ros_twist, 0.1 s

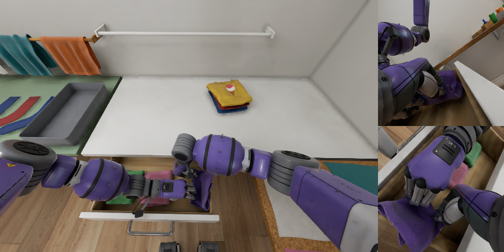R 345 -15 749, 0 -59 -81, 0 81 -59, 1, tips 17 34 125, 21 51 126, 4 48 126, -12 47 121. L 261 -10 751, 1 -62 -78, 0 78 -62, 0, tips 13 -37 124, 21 -52 126, 2 -50 127, -12 -48 122. Base. Head 0 52. Camera 141 0 1356, 62 0 -78, 0 -100 0

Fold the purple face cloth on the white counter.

right_twist: {linear: {x: 0.001, y: 0.036, z: -0.045}, angular: {x: 0.14, y: 0.00, z: 0.00}}
right_gripper: {position: 0.000}
right_thumb: {thumb_x: 0.000, thumb_y: 0.000, thumb_z: 0.000}
right_index: {index_x: 0.000, index_y: 0.000, index_z: 0.000}
right_middle: {middle_x: 0.000, middle_y: 0.000, middle_z: 0.000}
right_ring: {ring_x: 0.000, ring_y: 0.000, ring_z: 0.000}
left_twist: {linear: {x: -0.001, y: 0.031, z: -0.042}, angular: {x: 0.21, y: 0.04, z: 0.00}}
left_gripper: {position: 0.000}
left_thumb: {thumb_x: 0.000, thumb_y: 0.000, thumb_z: 0.000}
left_index: {index_x: 0.000, index_y: 0.000, index_z: 0.000}
left_middle: {middle_x: 0.000, middle_y: 0.000, middle_z: 0.000}
left_ring: {ring_x: 0.000, ring_y: 0.000, ring_z: 0.000}
cmd_vel: {linear: {x: 0.000, y: 0.000}, angular: {z: 0.00}}
head: {pan: 0.00, tilt: 0.00}
